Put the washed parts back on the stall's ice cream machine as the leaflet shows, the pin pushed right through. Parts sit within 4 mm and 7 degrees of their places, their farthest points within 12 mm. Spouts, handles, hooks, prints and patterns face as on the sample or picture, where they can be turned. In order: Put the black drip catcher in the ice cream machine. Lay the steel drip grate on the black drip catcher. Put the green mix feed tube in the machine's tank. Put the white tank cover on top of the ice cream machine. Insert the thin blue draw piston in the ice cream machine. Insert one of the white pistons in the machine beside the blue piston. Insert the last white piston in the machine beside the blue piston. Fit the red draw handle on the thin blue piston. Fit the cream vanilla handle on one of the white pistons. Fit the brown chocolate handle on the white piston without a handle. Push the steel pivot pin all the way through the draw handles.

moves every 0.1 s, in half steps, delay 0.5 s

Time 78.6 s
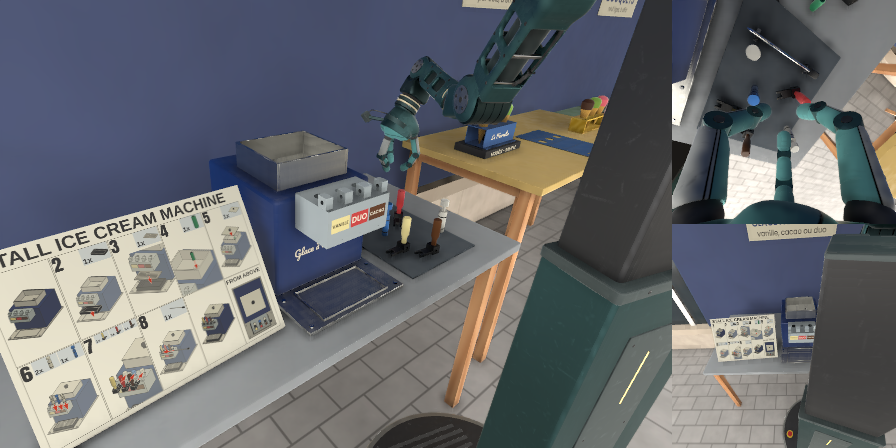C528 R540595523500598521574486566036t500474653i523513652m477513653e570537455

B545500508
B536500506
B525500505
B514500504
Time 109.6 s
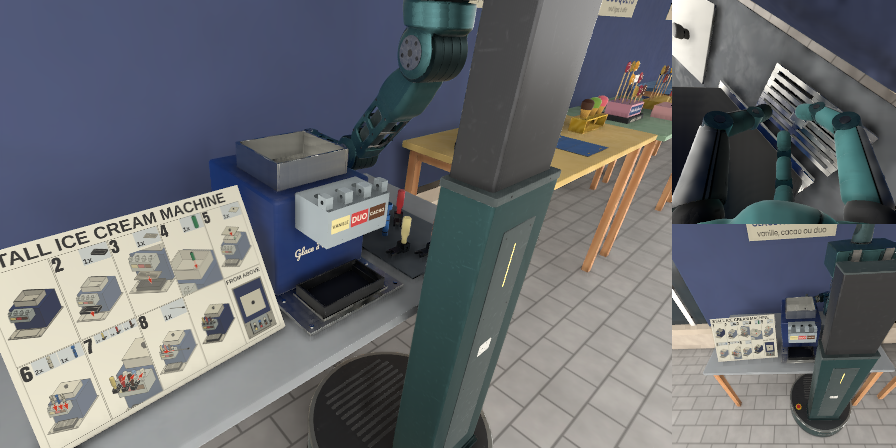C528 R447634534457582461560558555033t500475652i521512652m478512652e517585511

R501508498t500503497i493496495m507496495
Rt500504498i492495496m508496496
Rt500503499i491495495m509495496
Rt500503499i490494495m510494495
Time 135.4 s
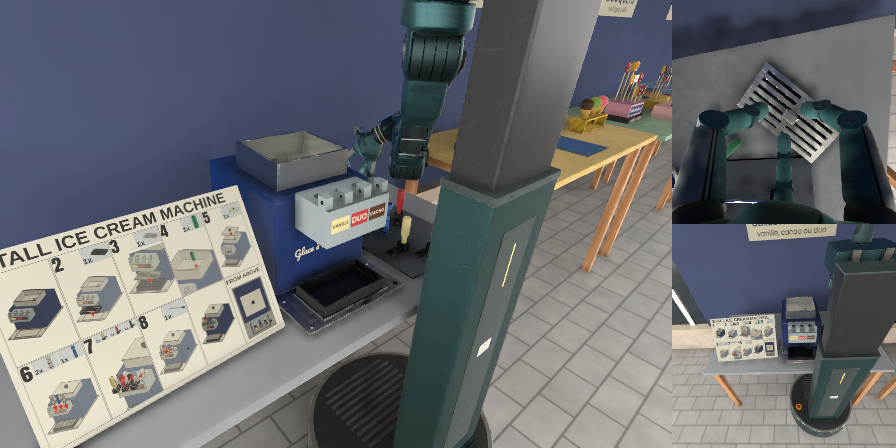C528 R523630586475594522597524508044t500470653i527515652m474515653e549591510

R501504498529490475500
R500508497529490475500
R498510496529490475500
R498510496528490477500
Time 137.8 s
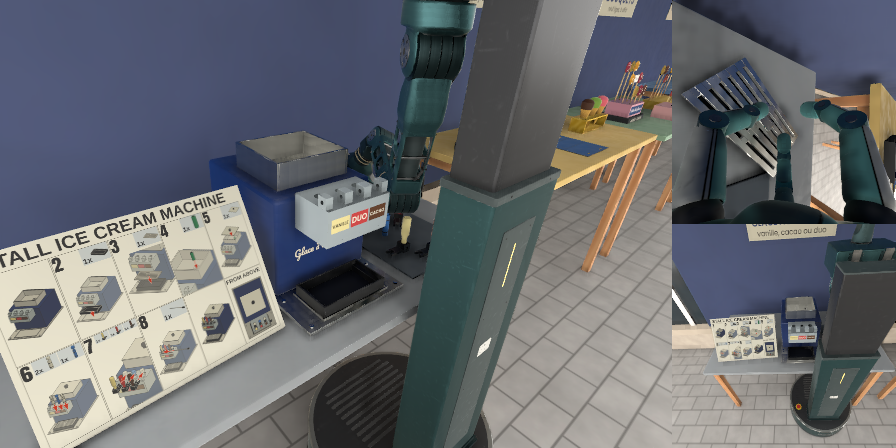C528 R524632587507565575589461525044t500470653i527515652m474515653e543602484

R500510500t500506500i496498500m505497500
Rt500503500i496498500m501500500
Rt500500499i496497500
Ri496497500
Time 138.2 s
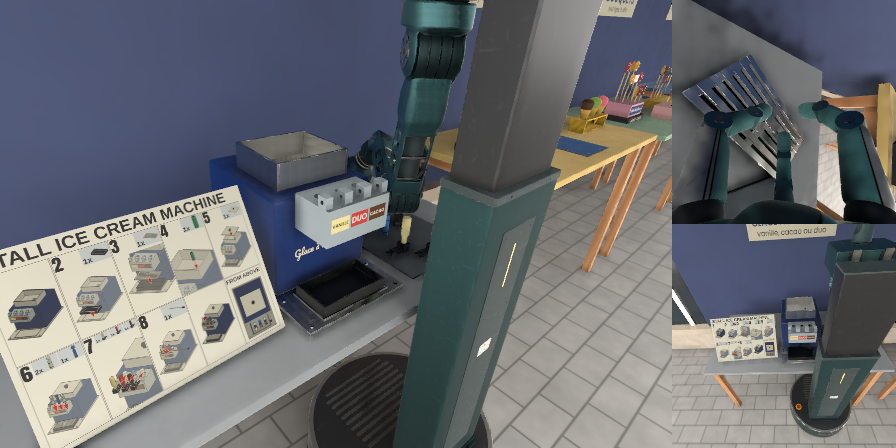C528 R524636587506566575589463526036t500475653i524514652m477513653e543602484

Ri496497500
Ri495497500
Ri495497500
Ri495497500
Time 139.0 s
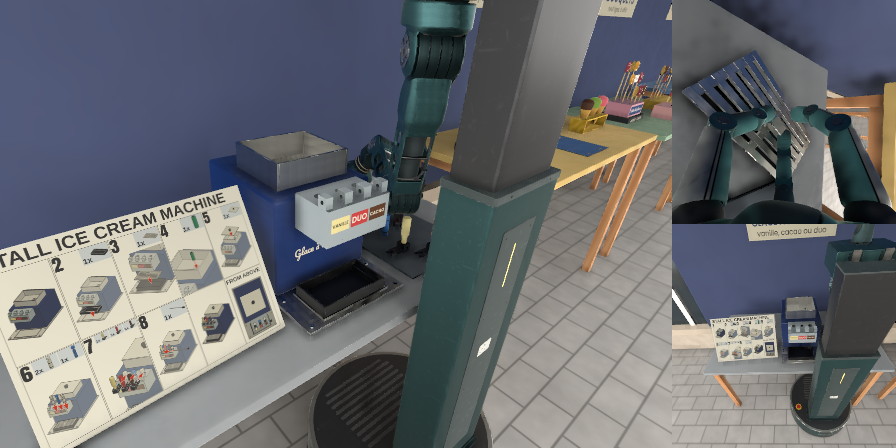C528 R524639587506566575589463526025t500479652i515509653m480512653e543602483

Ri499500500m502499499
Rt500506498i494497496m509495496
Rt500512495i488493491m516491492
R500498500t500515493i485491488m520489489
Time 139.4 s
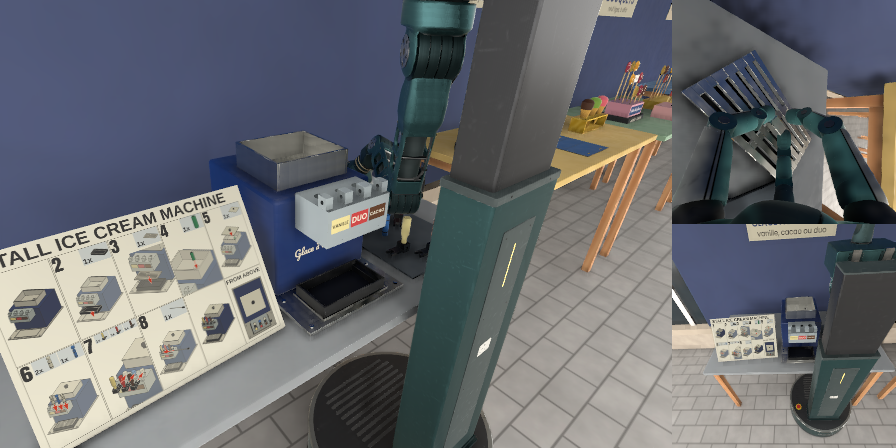C528 R524639587506566575589463526020t500479652i509505653m480512653e543602483

R500492500i489494492
R500484500t500512494i496498497m516490491
R500476500t500510495i500500501m513492493
R500472500m513491493
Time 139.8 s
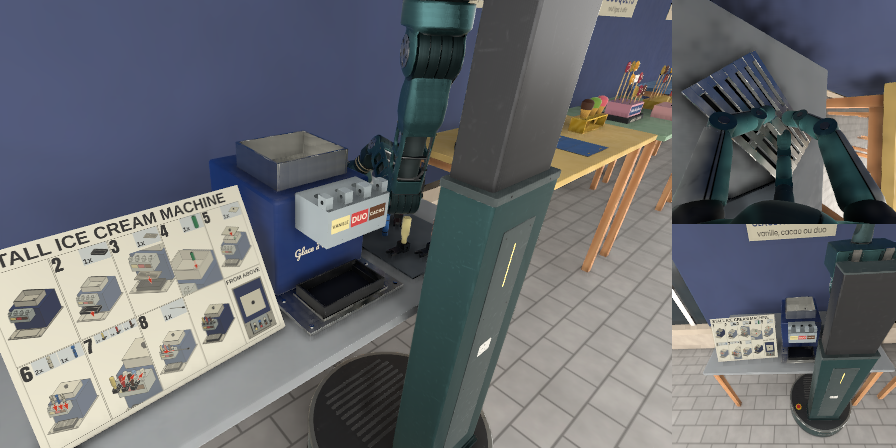C528 R524639587506566575589463526016t500479652i505503651m481511653e543602483

R500472500t500511495i499499499m514490492
R500482500t500513494i497498497m516489491
Rt500514493i495497497m517488490
Rt500515493m518487489
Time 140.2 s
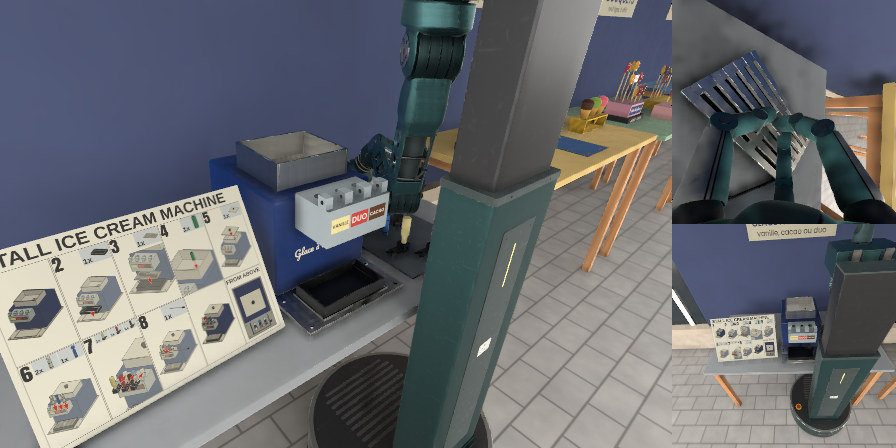C528 R524637587506566575589463526011t500480652i499499647m482511652e543602483

Rm518487489
R503498500m518487489
R518488500m518486489
R540476500501500498500i496497498m518486489
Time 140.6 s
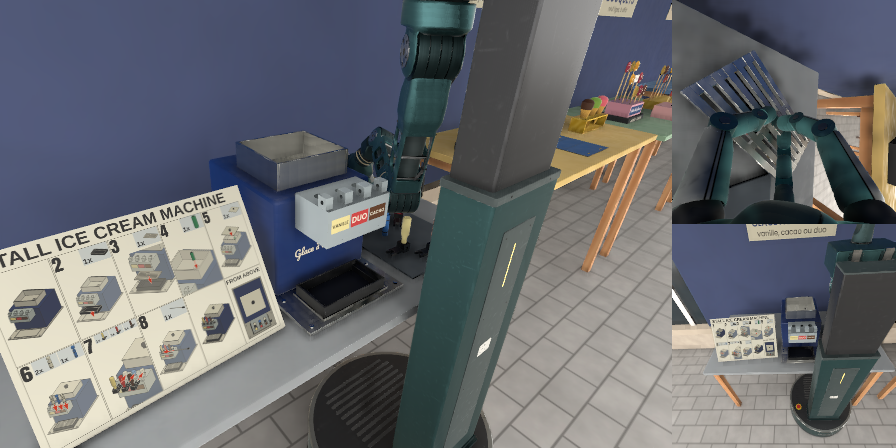C528 R524632587506566575589463526011t500480652i499500647m482511652e543602484

R562460501504502498500i497497498m518486489
R578452502m518486489
R587446501503502497500m518485489
R589446501503500497500i497498498m517485488
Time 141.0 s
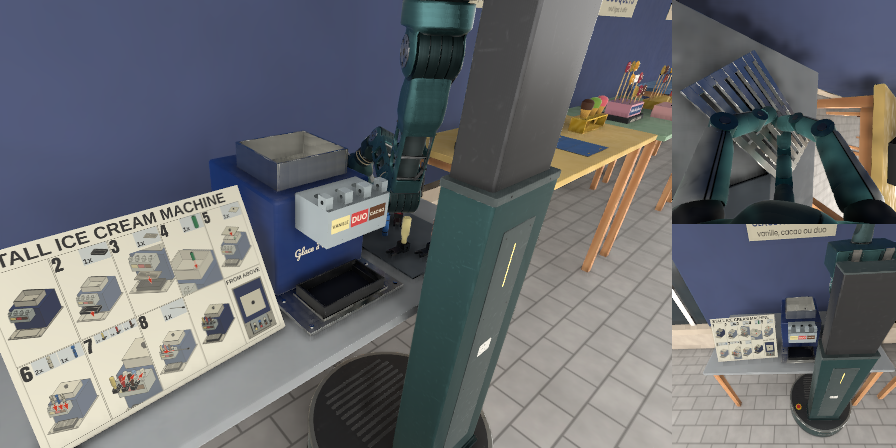C528 R524632587506566575589463526011t500481652i499499647m482510652e543602484

R589444501503500497500t499515492m517485488
R589444501503502497500i498498499m517485489
R585446500504502495500t499515492i498498499m517484489
R577454500t499515492i498498499m517484488
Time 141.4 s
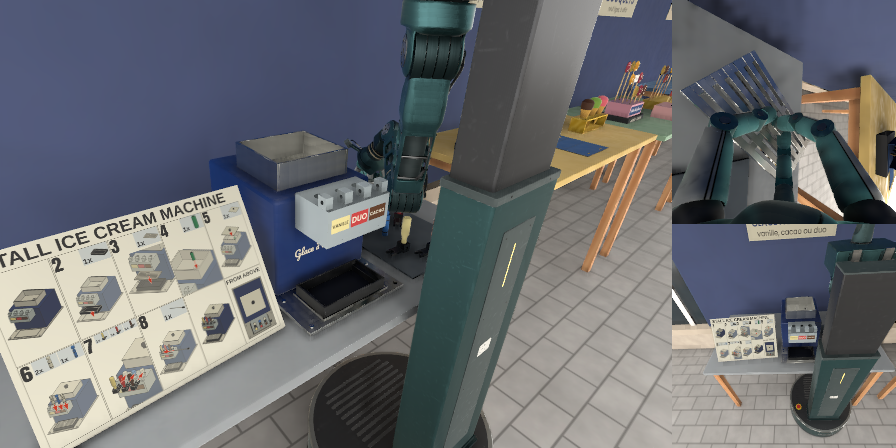C528 R536625587507565576589462525011t500481652i499499648m482510652e546602485

R558464500504502498500t499515492i498498499m517484488
R540476500t499515492i499498499m517484488
R518488500t499515492m517484488
Rt499515492i499499500m517484488
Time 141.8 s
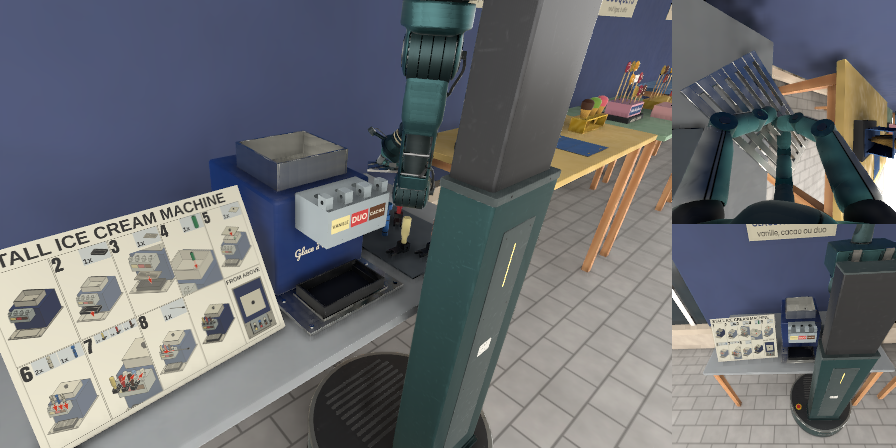C528 R554614587508563577588459524011t500481652i499500648m482510652e552600490

Rt499515492i499499500m517484488
Rt499515492i500499500m517483488
Rt499515492i500499500m517483488
Rt499515492i500499500m517483488 B497500506
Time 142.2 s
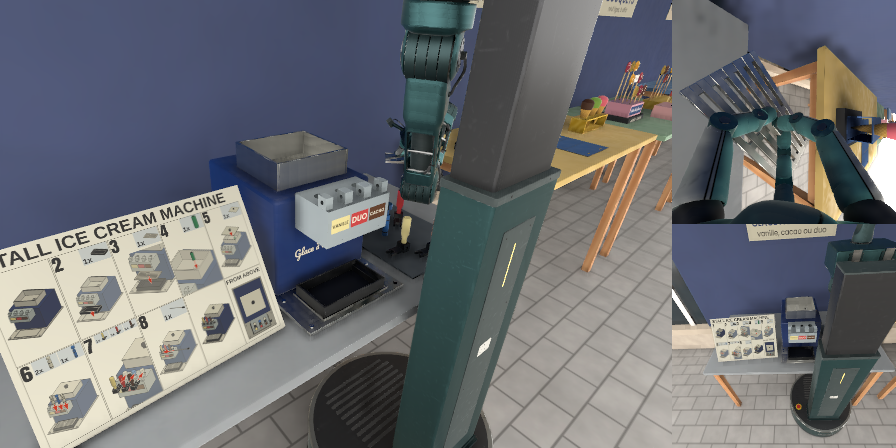C528 R567606587509561579588458523011t500481651i499500648m482510652e557598494

Rt499515493i500499501m517483488 B492500516
Rt499515493i500499501m517483488 B487500530
Rt499515493i500499501m517483488 B482499542
R500498497t499516491i500499500m517482487 B476499552
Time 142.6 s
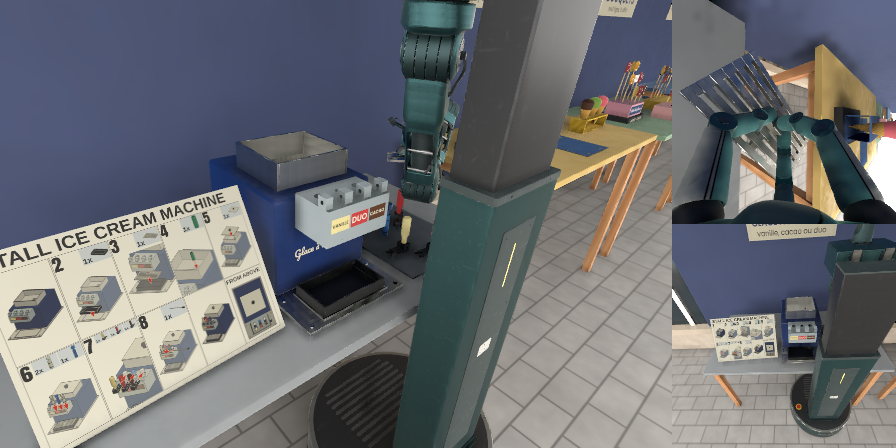C528 R568606587510561579588457522011t500481651i500500648m482510652e557598494

Rt499517491i500499500m517482487 B471498561
R500498497t499517491i500499500m517482487 B468498568
R500498497500498500500t499515492i501499500m516483488 B466498575
Rt499515492i501499500m516482488 B464497578
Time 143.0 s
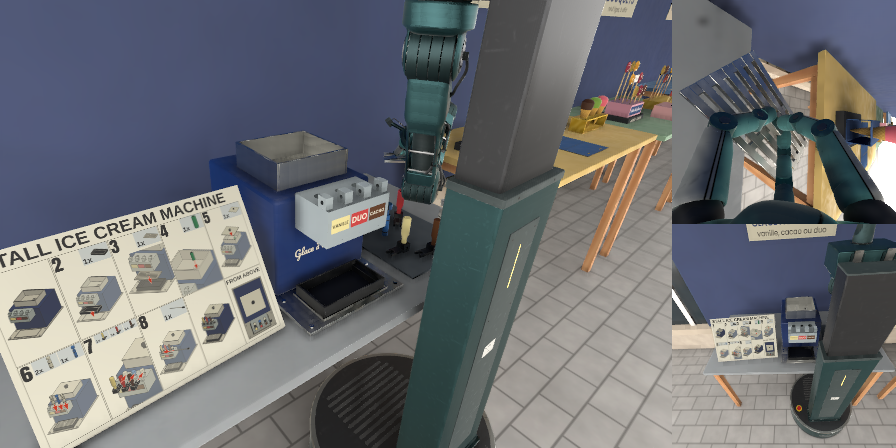C528 R564606586507561579587457526011t500481651i500500648m482510652e557598492

Rt499516493i501499501m516482488 B462497582
Rt499516492i500499501m516482488 B462497582
Rt499516492i500499501m516482488 B463497579
R500498500t499516492i500499500m516482488 B465497577
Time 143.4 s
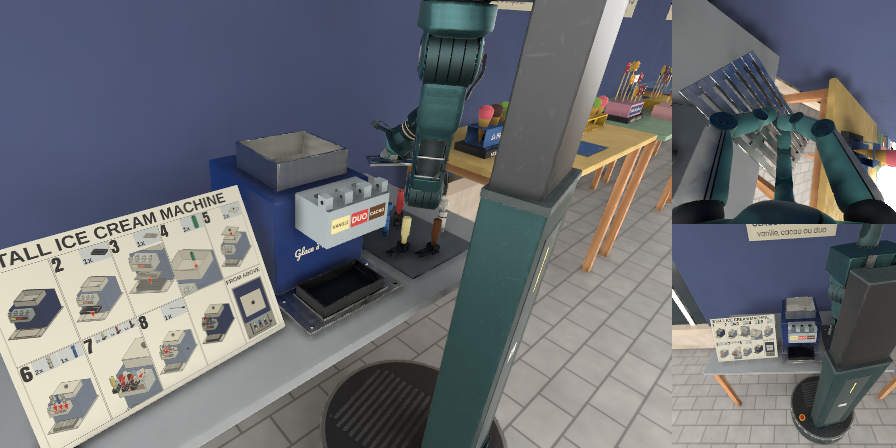C528 R548606577493561579581457540010t500481651i500500648m482510652e558598483

Rt499516492i500499500m516482488 B467497571
Rt499516492i500499500m516482488 B470498564
Rt499516492i500499500m516482488 B473498555
R502500502t499516492i500499500m516482488 B478499546
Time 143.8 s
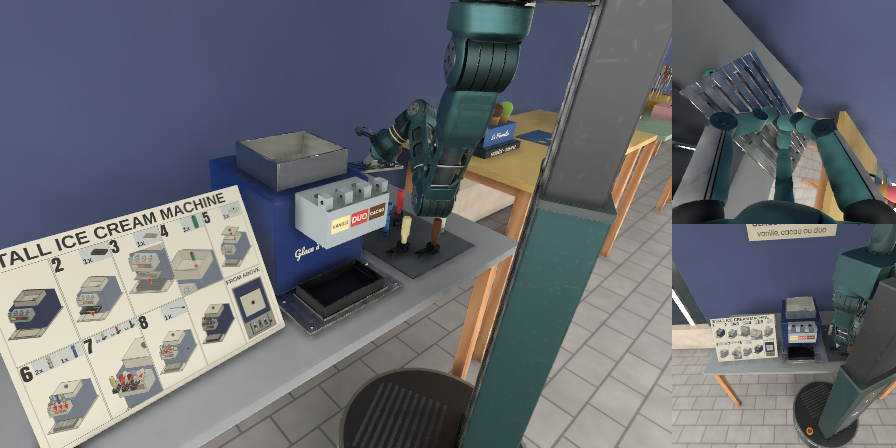C528 R531606560475561575569457558010t500481651i500500648m482510652e561598472

Rt499516492i500499500m516482488 B483499536
Rt499516492i500499500m516482488 B489499524
Rt499516492i500499500m516482488 B494499513
R500500502t499516492i500499500m516482488 B493499505
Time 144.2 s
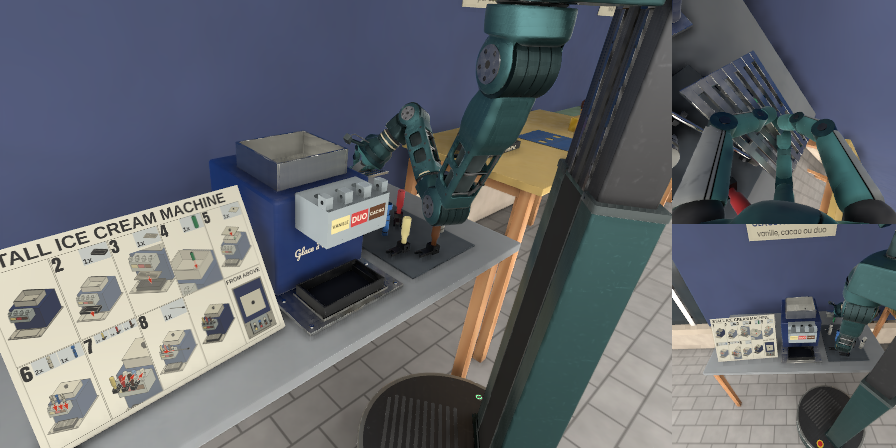C528 R518606542459561568555457572010t500481651i500500649m482510652e567598462

R500500502500502500500t499516492i500499500m516482488 B481499503
Rt499516492i500499500m516482488 B467499503
Rt499516492i500499500m516482488 B459499502
Rt499516492i500499500m516482488 B463500500
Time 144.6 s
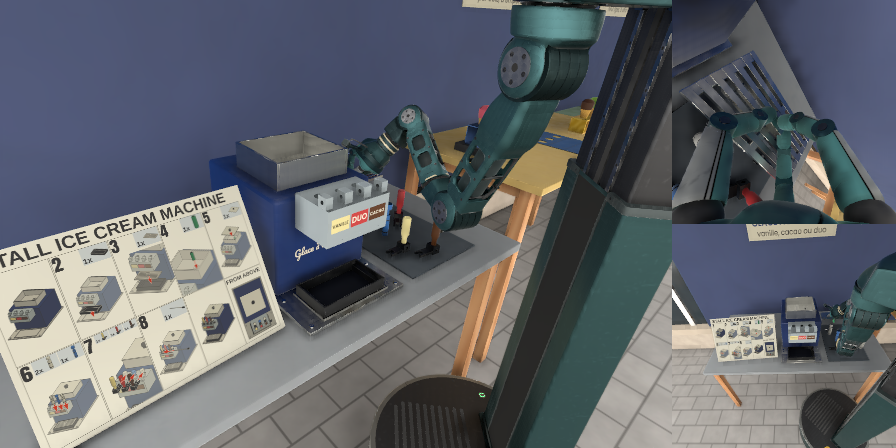C528 R514606532452561563547457577010t500481651i500500648m482510652e571598458

Rt499516492i500499500m516482488 B477500499
Rt499516492i500499500m516482488
Rt499516492i500499500m516482488
Rt499516492i500499500m516482488
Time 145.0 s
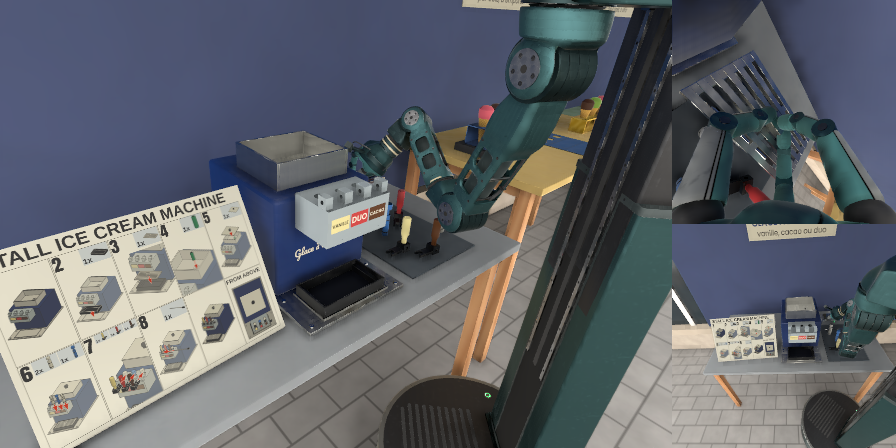C528 R518606531452562562546457578010t500481651i500500648m482510652e577598457

Rt499516492i500499500m516482488
Rt499516492i500499500m516482488
Rt499516492i500499500m516482488
Rt499516492i500499500m516482488
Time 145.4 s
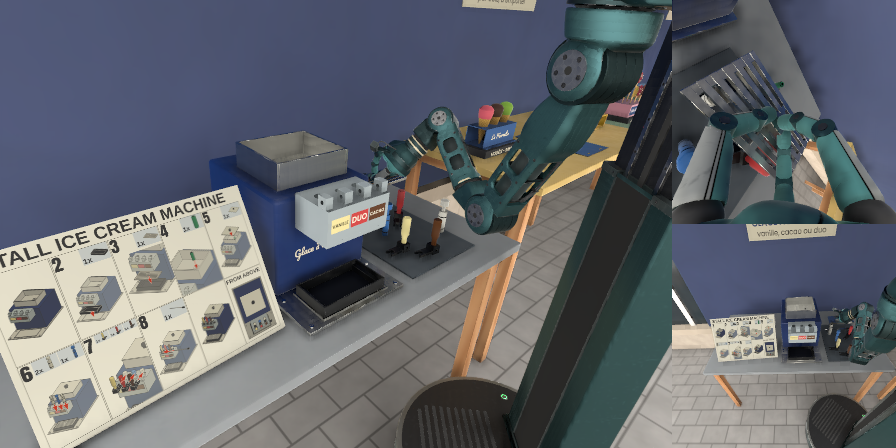C528 R531605530451561563547458578010t500481651i500500648m482510652e588598456

Rt499516492i500499500m516482488
Rt499516492i500499500m516482488
Rt499516492i500499500m516482488
R504498496500502500500t499516492i500499500m516482488
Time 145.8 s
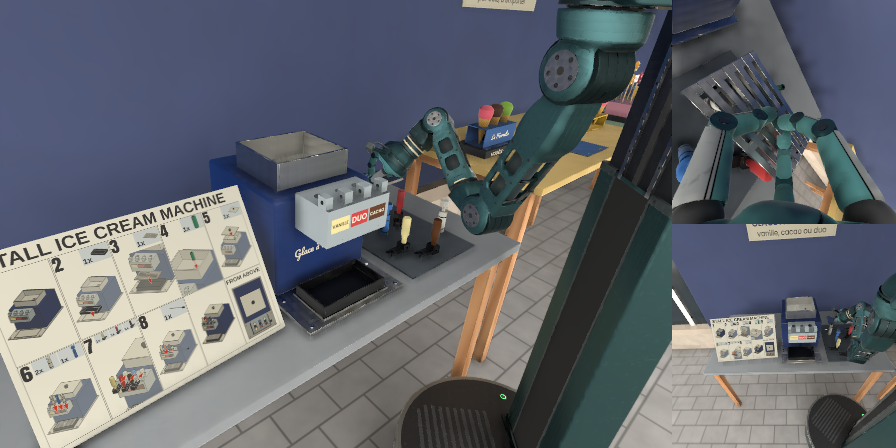C528 R530606530451561563546457578010t500481651i500500648m482510652e587598456

R505500488500508500500t499516492i500499500m516482488
R510500475500518500500t499516492i500499500m516482488
R517500461502528500500t499516492i500499500m516482488
R525500448502534502500t499516492i500499500m516482488
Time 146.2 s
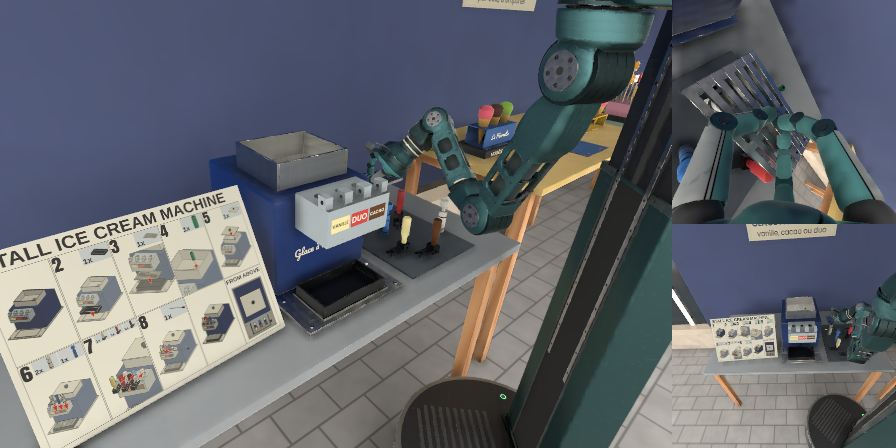C528 R529606530452561562546457578010t500481651i500500648m482510652e587598456

R526500442502538502500t499516492i500499500m516482488
R526498442500538502500t499516492i500499500m516482488
R526500444500538502500t499516492i500499500m516482488
R528500444502538502500t499516492i500499500m516482488
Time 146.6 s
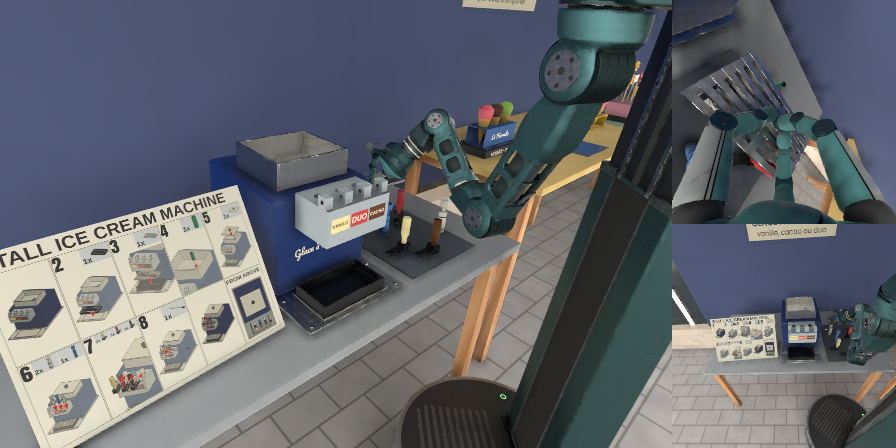C528 R530606528455561565551457575010t500481651i500500648m482510652e588599453

R530502440502540504500t499516492i500499500m516482488
R530502438502540504500t499516492i500499500m516482488
R530502436502538504500t499516492i500499500m516482488
R530502434502538504500t499516492i500499500m516482488
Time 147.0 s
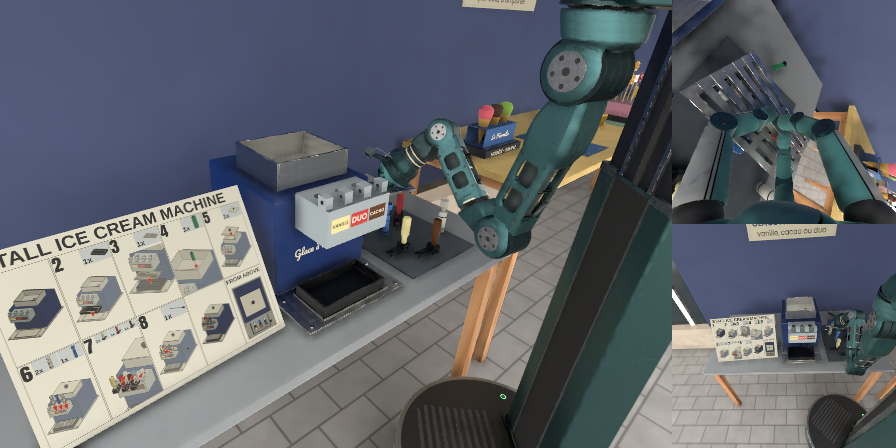C528 R536606517473560575569457559010t500481651i500500648m482510652e592603439

R531504430502538506500t499516492i500499500m516482488
R533506426504538506500t499516492i500499500m516482488
R536506415507538508500t499516492i500499500m516482488
R536506405507536508500t499516492i500499500m516482488
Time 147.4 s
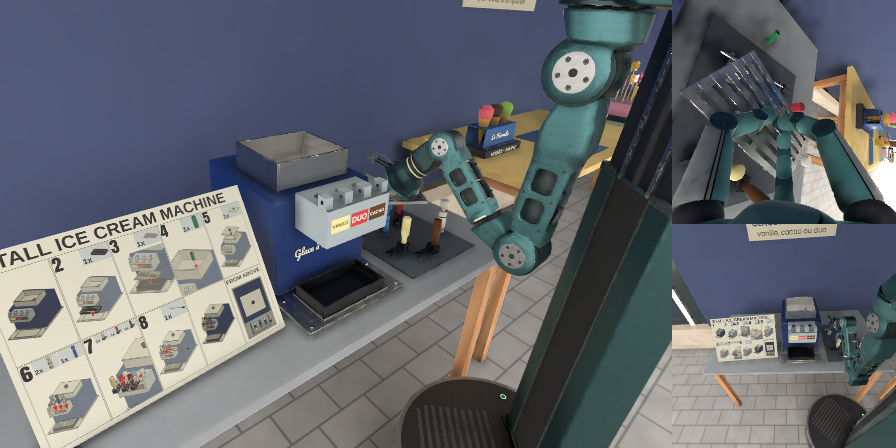C528 R543606505494559580583458537010t500481651i500500648m482510652e599604428

R531506398505528510500t499516492i500499500m516482488
R525506394503516512500t499516492i500499500m516482488
R513508393503498512500t499516492i500499500m516482488
R499512396501482508500t499516492i500499500m516482488
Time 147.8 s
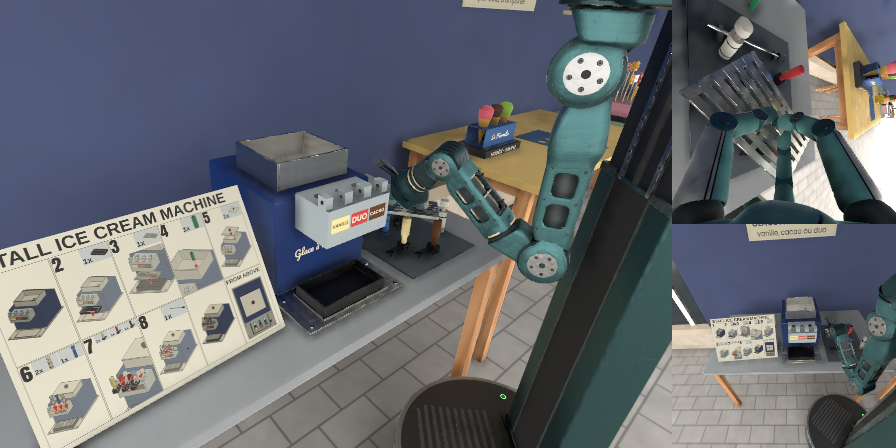C528 R550607490514558581591461512010t500481651i500500648m482510652e608604424

R480518409500472502500t499516492i500499500m516482488
R463522426500466498500t499516492i500499500m516482488
R452524439502462494500t499516492i500499500m516482488
R446526450501462492500t499516492i500499500m516482488
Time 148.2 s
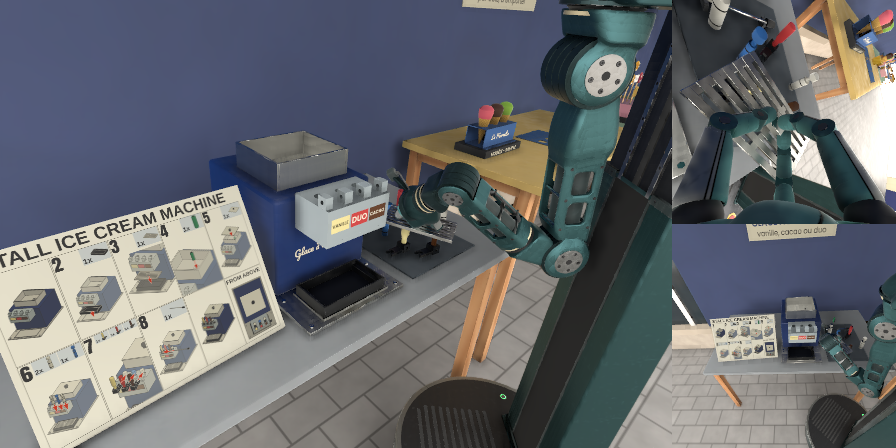C528 R556608469525556579594468493010t500481651i500500648m482510652e616603429

R445528458501462492500t499516492i500499500m516482488
R443528462501462492500t499516492i500499500m516482488
R444526466501460492500t499516492i500499500m516482488
R442526468501460492500t499516492i500499500m516482488
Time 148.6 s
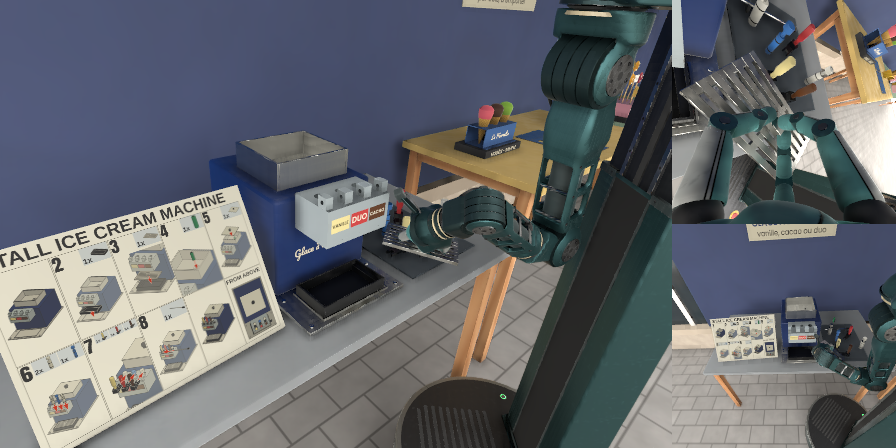C528 R552611451508556583595471510010t500481651i500500648m482510652e615602436

R440526474502462494500t499516492i500499500m516482488
R440524478502462494500t499516492i500499500m516482488
R441522484500462494500t499516492i500499500m516482488
R443522490497460492500t499516492i500499500m516482488
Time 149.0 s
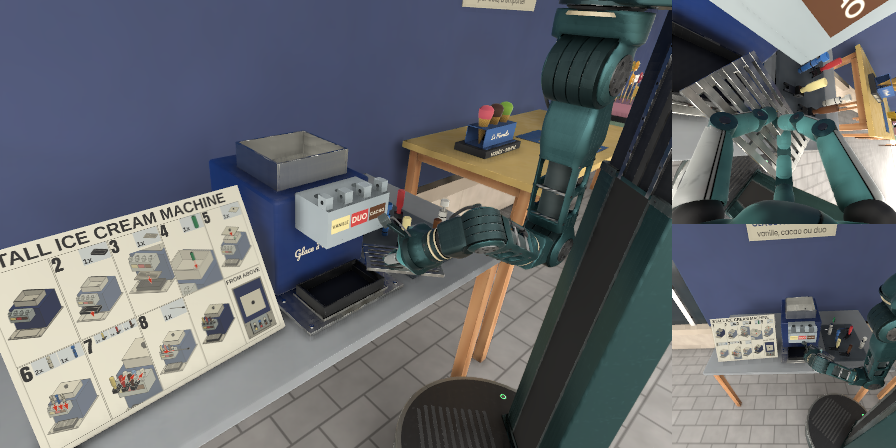C528 R540617441488554583587466534010t500481651i500500648m482510652e612603436

R448522500495460492500t499516492i500499500m516482488
R453518509493464492500t499516492i500499500m516482488
R461512519494474496500t499516492i500499500m516482488
R466506526496482498500t499516492i500499500m516482488
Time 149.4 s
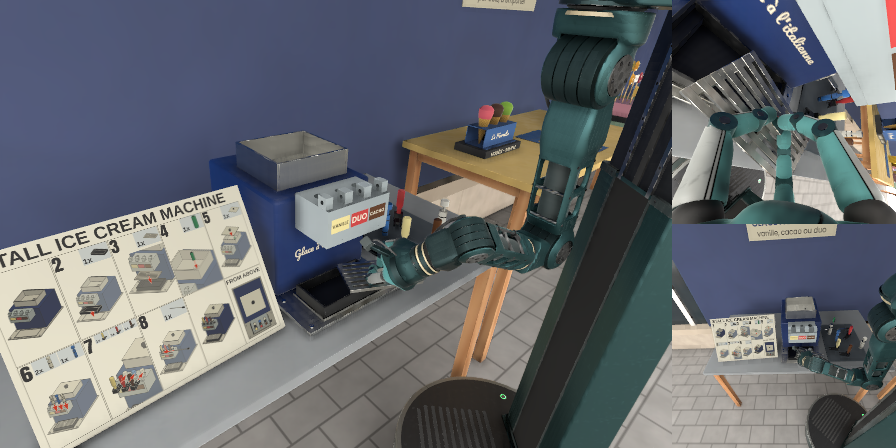C528 R528622435469554578573461556010t500481651i500500648m482510652e612603434

R472506530t499516492i500499500m516482488
R476504528t499516492i500499500m516482488
R485502517t499516492i500499500m516482488
Rt499516492i500499500m516482488
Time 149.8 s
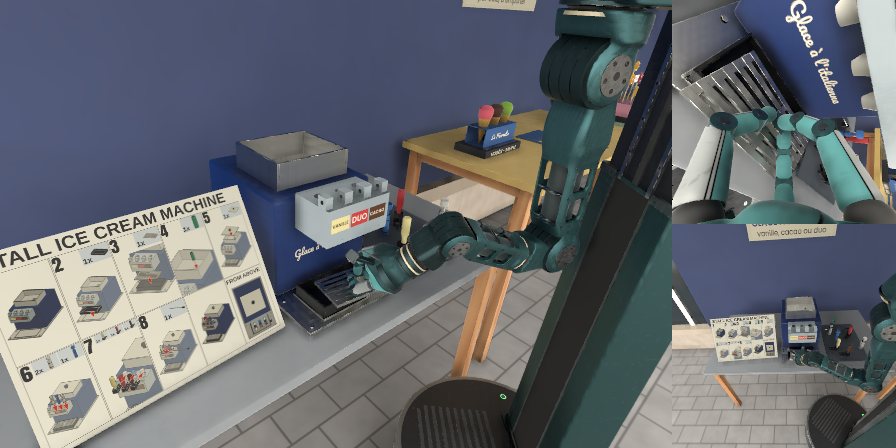C528 R516627435452558566553459574010t500481651i500500648m482510652e613603432

Rt499516492i500499500m516482488
Rt499516492i500499500m516482488
Rt499516492i500499500m516482488
Rt499516492i500499500m516482488
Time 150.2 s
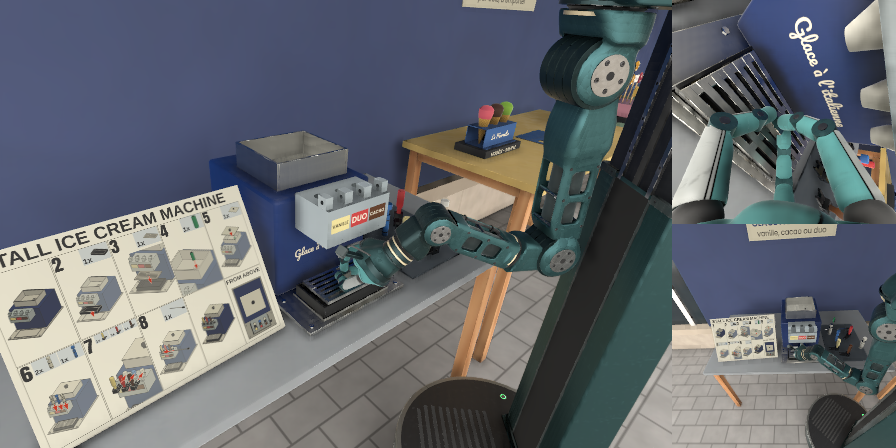C528 R509628440448559561547460579010t500481651i500500648m482510652e611604429

R500502500t499516492i500499500m516482488
R498508500498498498500t499516492i500499500m516482488
R498512500496498496500t499516492i500499500m516482488
R498510500496500496500t499516492i500499500m516482488
R500510502t499516492i500499500m516482488
R500510502498500496500t499516492i500499500m516482488
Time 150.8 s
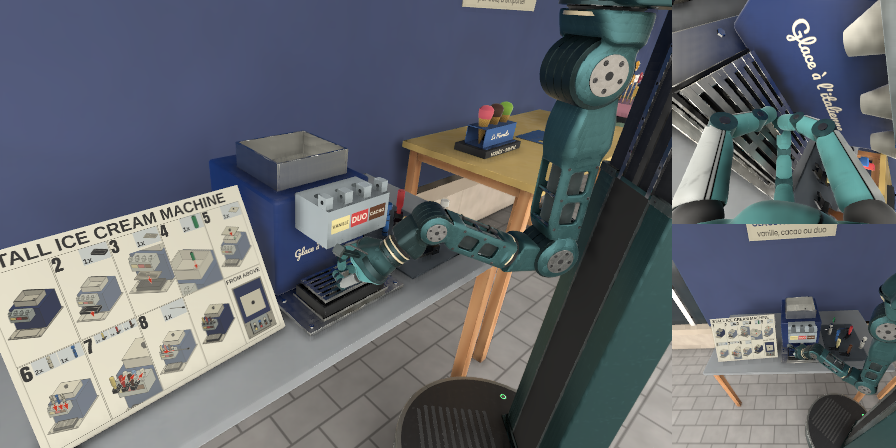C528 R509629441448559561547460579010t500481651i500500648m482510652e611604428

R500508500t499516492i500499500m516482488
R498502500498500498500t499516492i500499500m516482488
Rt499516492i500499500m516482488
R500498500t499516492i500499500m516482488
